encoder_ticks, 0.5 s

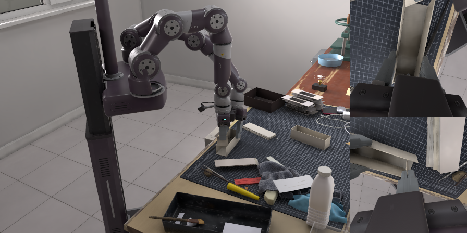R joints -3 39 38 103 21 1 -6, 356 -175 85, -1 0 -100, -20 -98 0, 1. L joints -29 63 40 42 29 43 -126, 423 -97 43, -23 -26 -94, -74 67 0, 48. Torso joints 784. Camera -41 -1444 858, 14 88 -45, 98 -19 -7
2017,2489,2485,3217,2283,2057,1974,1,1719,2766,2505,2527,2382,2539,612,48,784

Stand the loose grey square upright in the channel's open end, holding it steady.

2021,2459,2636,3087,2334,2065,1987,1,1719,2766,2504,2526,2381,2539,613,45,785
